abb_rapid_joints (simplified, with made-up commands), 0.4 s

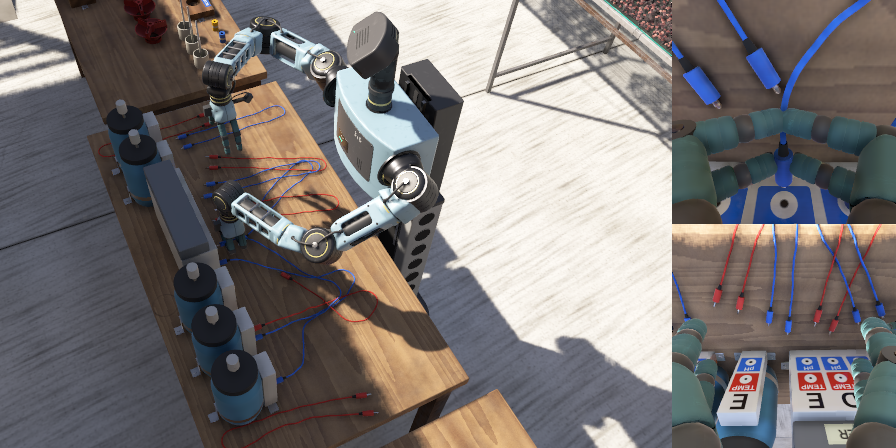R joints 65 74 -53 125 -88 105 139, 382 -291 243, 0 0 -100, 0 100 0, 112, tips 19 -66 131, 19 66 131, -19 66 131, -19 -66 131. L joints 56 -1 -74 68 -129 90 154, 467 -59 32, 4 0 -100, 0 100 0, 0, tips 19 4 107, 19 -6 107, -19 -11 107, -19 11 107. Torso joints 724. Base. Camera 749 1036 1626, -30 -52 -80, -90 44 5
T_ROB_R: MoveAbsJ [65.0,73.9,-52.7,125.0,-87.9,104.6,139.1], v10, fine, tool0;
T_ROB_R: g_MoveTo 111.7;
T_ROB_R: Set_thumb [18.6,-65.9,131.1];
T_ROB_R: Set_index [18.6,65.7,131.2];
T_ROB_R: Set_middle [-18.6,65.8,131.2];
T_ROB_R: Set_ring [-18.6,-65.8,131.2];
T_ROB_L: MoveAbsJ [56.1,-0.9,-73.9,68.0,-129.3,89.6,154.0], v10, fine, tool0;
T_ROB_L: g_MoveTo 0.0;
T_ROB_L: Set_thumb [18.6,4.2,107.3];
T_ROB_L: Set_index [18.6,-5.7,107.4];
T_ROB_L: Set_middle [-18.6,-11.4,107.5];
T_ROB_L: Set_ring [-18.6,11.1,107.4];
Set_torso [724.1];
Set_base [0.0,0.0,0.0];

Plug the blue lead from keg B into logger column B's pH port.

T_ROB_R: Set_thumb [18.6,-65.8,131.2];
T_ROB_R: Set_middle [-18.6,65.7,131.2];
T_ROB_R: Set_ring [-18.6,-65.7,131.2];
T_ROB_L: MoveAbsJ [58.5,-3.6,-73.3,59.8,-128.6,87.1,148.6], v100, fine, tool0;
T_ROB_L: g_MoveTo 0.5;
T_ROB_L: Set_thumb [18.6,-7.2,96.2];
T_ROB_L: Set_index [18.6,11.7,89.6];
T_ROB_L: Set_middle [-18.6,6.7,90.1];
T_ROB_L: Set_ring [-18.6,-7.7,91.0];
Set_base [0.1,0.0,0.0];
